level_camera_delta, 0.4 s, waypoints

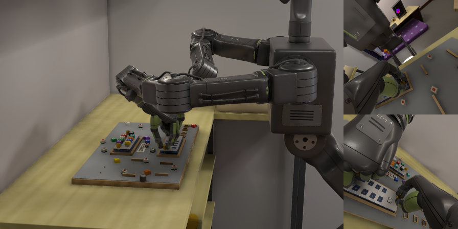R -1 528 1775, 1 100 -1, -98 1 22, 5, tips 16 38 123, 23 58 125, 6 58 124, -10 43 56, -22 42 51. L -23 527 1640, 0 100 0, -100 0 8, 5, tips 15 -36 125, 24 -57 125, 7 -56 125, -10 -43 56, -22 -41 51. Base. Camera 581, 0 26 97, 100 0 0

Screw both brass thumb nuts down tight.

R499500501500498500509t500495501i500505500m500505500r500500500l501499501 L500499500500498500509t500505500i500494500m500494500r500501500l501501501 B500500500
